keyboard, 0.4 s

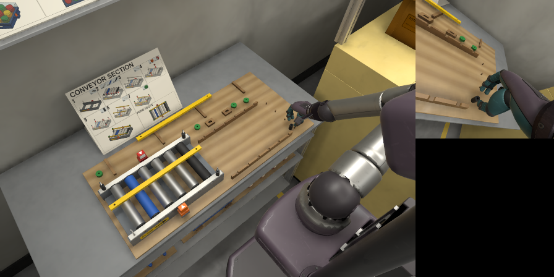R 360 1057 795, -3 100 5, -41 -6 91, 21, tips 15 29 124, 24 65 125, 6 65 125, -10 40 66, -21 40 59. Base. Camera 1130, -1 83 56, 100 1 0

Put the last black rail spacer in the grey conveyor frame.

> f3
